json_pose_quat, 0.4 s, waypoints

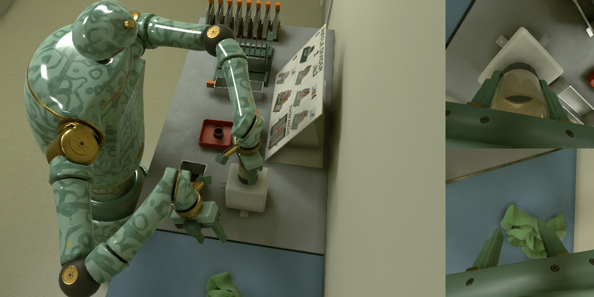R 470 -334 176, 39 -9 -92, 92 -2 39, 54. L 527 -91 138, 2 1 -100, -51 86 0, 56. Base. Camera 616 -855 1238, -13 60 -79, 98 18 -2
{"right": {"position": [0.470, -0.334, 0.176], "rotation": [0.172, 0.705, 0.680, 0.108], "gripper": 0.054}, "left": {"position": [0.527, -0.091, 0.138], "rotation": [0.009, -0.264, 0.965, 0.000], "gripper": 0.056}, "base": [0.000, 0.000, 0.000]}

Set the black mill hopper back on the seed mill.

{"left": {"position": [0.525, -0.090, 0.138], "rotation": [0.009, 0.208, 0.978, 0.003], "gripper": 0.051}}
